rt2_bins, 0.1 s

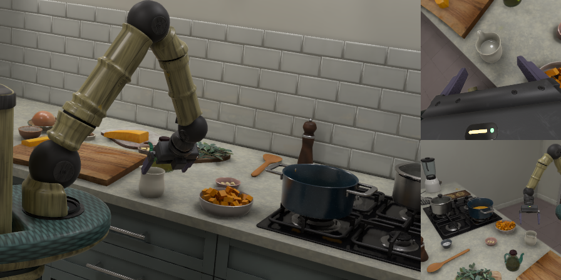R 457 172 1007, 9 70 -71, 99 -14 -1, 110. Camera -531 -1431 1595, 56 79 -25, 83 -56 9

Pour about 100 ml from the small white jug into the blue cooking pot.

0 128 128 128 128 128 128 0
